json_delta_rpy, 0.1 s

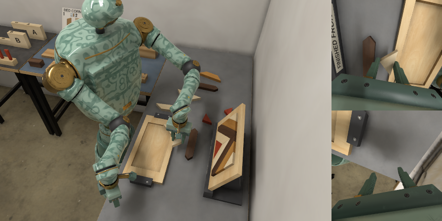R 426 -363 95, -1 -1 -100, 89 -45 -1, 60. L 447 35 76, -1 0 -100, -94 -34 1, 38. Base. Camera 867 -592 1063, -43 54 -72, 78 62 0

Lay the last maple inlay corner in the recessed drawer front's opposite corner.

{"left": {"position": {"x": -0.1, "y": -30.8, "z": -1.2}, "rotation": {"roll": 0.1, "pitch": 0.0, "yaw": -8.1}, "grip": 0.29}}
